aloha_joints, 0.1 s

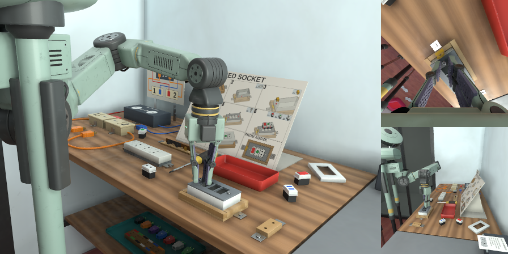R joints -11 110 81 129 69 84 -149, 425 -301 61, 0 0 -100, 52 -85 0, 16. Torso joints 585. Base. Camera -281 -521 384, 91 33 -27, 35 -94 4
[-0.199, 1.917, 1.417, 2.244, 1.206, 1.471, -2.599, 0.13, 0.585, 0.000, 0.000, 0.000]

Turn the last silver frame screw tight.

[-0.201, 1.926, 1.421, 2.242, 1.199, 1.462, -2.710, 0.06, 0.584, 0.000, 0.000, 0.000]
